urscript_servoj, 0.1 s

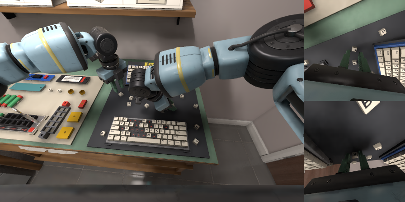R joints 134 1 -119 88 90 -99 -21, 509 -91 24, 15 -61 -78, 97 23 0, 25. L joints 125 29 -94 83 93 -87 -74, 587 157 59, 1 0 -100, 79 -62 1, 25. Torso joints 333. Base. Head 0 51. Camera 213 0 427, 62 0 -78, 0 -100 0
servoj([2.3374, 0.0173, -2.0703, 1.5381, 1.5730, -1.7296, -0.3581]) # right
rq_move(197) # right
servoj([2.1836, 0.5086, -1.6462, 1.4565, 1.6146, -1.5212, -1.2926]) # left
rq_move(196) # left
set_torso([0.333])
set_base([0.000, 0.000, 0.0000])
set_head([0.0015, 0.8975])

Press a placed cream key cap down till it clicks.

servoj([2.3341, 0.0164, -2.0722, 1.5359, 1.5712, -1.7270, -0.3581]) # right
servoj([2.1834, 0.5078, -1.6462, 1.4547, 1.6148, -1.5213, -1.2938]) # left
